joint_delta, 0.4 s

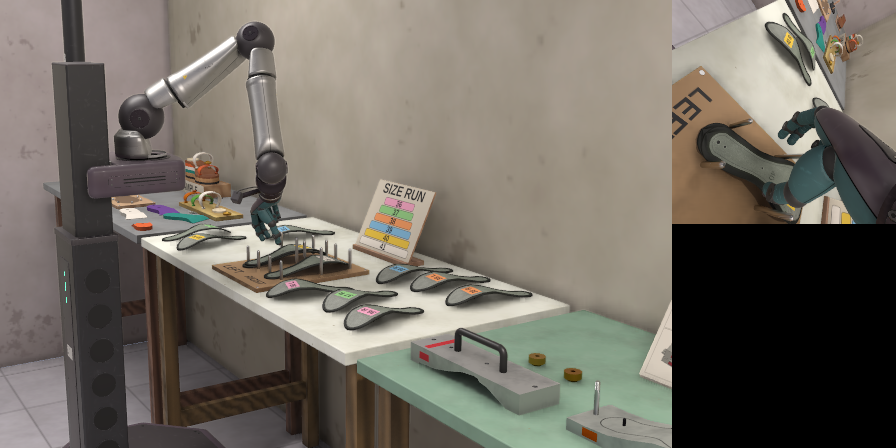R joints 24 57 -33 114 -109 -70 -26, 337 -176 79, 32 0 -95, -1 100 -1, 58, tips 15 10 125, 24 84 126, 6 83 125, -10 41 66, -22 39 59. Torso joints 781. Base. Camera -700 -2239 601, 50 84 -21, 86 -51 0

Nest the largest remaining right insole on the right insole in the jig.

R358418530621550594546501t500500500i500500500m500501500r500500500l500501500 B500500500
